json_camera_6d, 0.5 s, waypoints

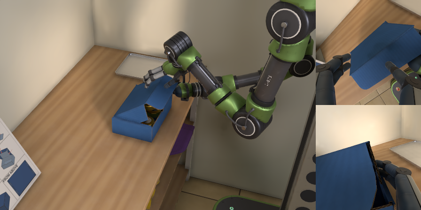R 2 -75 1790, -91 -12 40, 41 -37 83, 0, tips 0 9 140, 12 21 146, -12 26 146. L -2 -79 1623, -56 51 65, 78 7 62, 80, tips 0 49 146, 12 -48 147, -12 -48 147. Base. Camera 1094, 4 -81 -59
{"right": {"position": [0.002, -0.075, 1.790], "rotation": [-0.048, -0.921, -0.387, 0.412, -0.371, 0.832], "gripper": 0.000, "thumb": [0.000, 0.009, 0.140], "index": [0.012, 0.021, 0.146], "middle": [-0.012, 0.026, 0.146]}, "left": {"position": [-0.002, -0.079, 1.623], "rotation": [-0.272, -0.856, 0.441, 0.783, 0.070, 0.618], "gripper": 0.080, "thumb": [0.000, 0.049, 0.146], "index": [0.012, -0.048, 0.147], "middle": [-0.012, -0.048, 0.147]}, "base": [0.000, 0.000, 0.000]}

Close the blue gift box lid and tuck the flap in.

{"right": {"position": [0.002, -0.074, 1.789], "rotation": [-0.048, -0.922, -0.383, 0.410, -0.368, 0.835], "gripper": 0.000, "thumb": [0.000, 0.023, 0.130], "index": [0.012, 0.006, 0.141], "middle": [-0.012, 0.013, 0.142]}, "left": {"position": [-0.011, -0.072, 1.637], "rotation": [-0.268, -0.848, 0.457, 0.791, 0.077, 0.607], "gripper": 0.080, "thumb": [0.000, 0.048, 0.145], "index": [0.012, -0.048, 0.147], "middle": [-0.012, -0.048, 0.147]}, "base": [-0.001, 0.000, 0.000]}
